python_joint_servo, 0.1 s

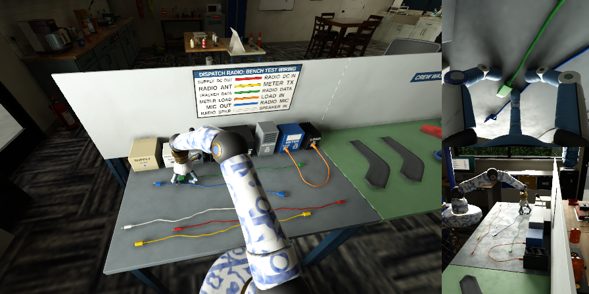R joints -7 57 25 73 -25 55 -142, 594 214 -1, 0 1 -100, -100 2 0, 38, tips 0 -32 132, 21 13 132, -21 12 132. Torso joints 541. Base. Head -10 42. Camera 22 137 722, 73 -13 -67, -17 -99 0
arm.servo_j([-0.130, 0.994, 0.435, 1.273, -0.438, 0.964, -2.486])
arm.gripper.move(0.038)
arm.move_thumb(0.000, -0.032, 0.132)
arm.move_index(0.021, 0.013, 0.132)
arm.move_middle(-0.021, 0.012, 0.132)
torso.move(0.541)
base.move(0.000, 0.000, 0.000)
head.move(-0.173, 0.734)

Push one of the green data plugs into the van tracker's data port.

arm.servo_j([-0.131, 0.996, 0.436, 1.270, -0.438, 0.965, -2.486])
arm.gripper.move(0.035)
arm.move_thumb(0.000, -0.031, 0.133)
arm.move_index(0.018, 0.011, 0.131)
arm.move_middle(-0.018, 0.010, 0.131)
